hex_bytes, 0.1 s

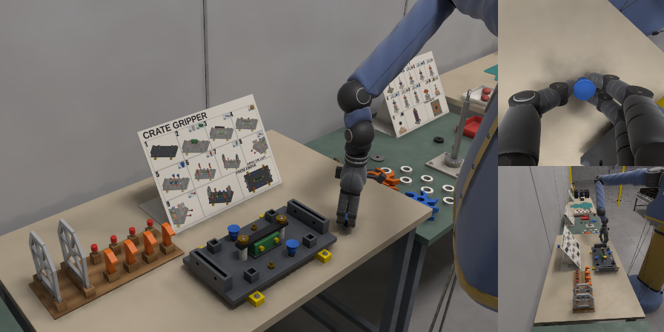R 294 889 1249, -1 100 -1, -31 -2 -95, 11, tips 0 -17 175, 15 19 177, -15 15 177. Base. Camera 919, 1 50 86, 100 -1 0

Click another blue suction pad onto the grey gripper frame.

80080B7C0800800800FFF8007F4802800800800800813803800800800
